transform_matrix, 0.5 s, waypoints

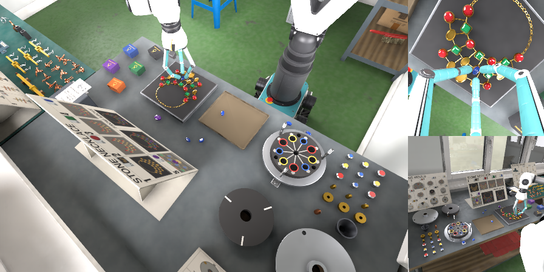R 447 -354 48, 0 0 -100, 2 -100 0, 18, tips 0 -15 200, 13 8 199, -13 7 199. Base. Camera 898 60 668, -37 -29 -88, -51 86 -7
matrix: 1.000 0.024 -0.003 0.447 0.024 -1.000 0.000 -0.354 -0.003 0.000 -1.000 0.048; gripper: 0.018; thumb: 0.000 -0.015 0.200; index: 0.013 0.008 0.199; middle: -0.013 0.007 0.199
base: 0.000 0.000 0.000

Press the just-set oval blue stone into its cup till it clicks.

matrix: 1.000 0.024 -0.003 0.447 0.024 -1.000 -0.001 -0.354 -0.004 0.001 -1.000 0.044; gripper: 0.001; thumb: 0.000 -0.006 0.199; index: 0.005 0.003 0.199; middle: -0.006 0.004 0.199
